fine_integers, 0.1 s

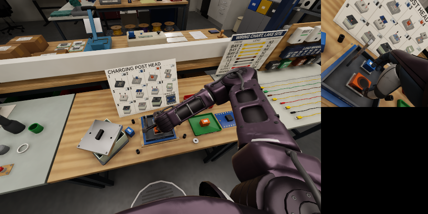R 433 -72 105, 0 -1 -100, 100 -1 0, 49, tips 13 8 104, 20 70 105, 5 70 105, -8 34 56, -18 33 50. Base. Head -13 52. Camera 125 -19 644, 61 -14 -78, -22 -98 0
43307,-7203,10459,22328,22067,-79,4941,1257,804,10411,2006,7015,10514,544,6994,10515,-849,3405,5568,-1792,3269,5033,0,0,0,-2209,8989

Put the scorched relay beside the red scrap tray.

43301,-7264,8109,22288,22077,-65,4940,1280,824,10388,2009,7011,10517,547,6990,10519,-888,3416,5544,-1727,3273,4953,7,-11,-1,-2202,8993
